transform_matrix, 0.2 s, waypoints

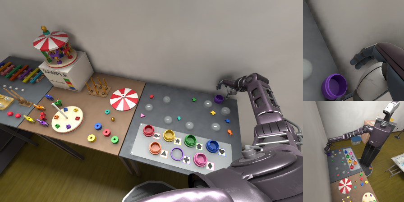R 443 -554 75, 0 0 -100, 100 -8 0, 59, tips 12 3 104, 20 75 106, 7 75 105, -9 34 55, -18 33 49. Base. Head -20 54. Camera 118 -28 679, 55 -20 -81, -34 -94 0
matrix: 0.075 0.997 0.000 0.443 0.997 -0.075 -0.001 -0.554 -0.001 0.000 -1.000 0.075; gripper: 0.059; thumb: 0.012 0.003 0.104; index: 0.020 0.075 0.106; middle: 0.007 0.075 0.105; ring: -0.009 0.034 0.055; little: -0.018 0.033 0.049
base: 0.000 0.000 0.000
head: -0.352 0.949

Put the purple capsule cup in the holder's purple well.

matrix: 0.083 0.997 0.001 0.444 0.997 -0.083 -0.004 -0.554 -0.004 0.002 -1.000 0.074; gripper: 0.060; thumb: 0.012 0.002 0.104; index: 0.021 0.076 0.105; middle: 0.005 0.076 0.105
head: -0.350 0.947
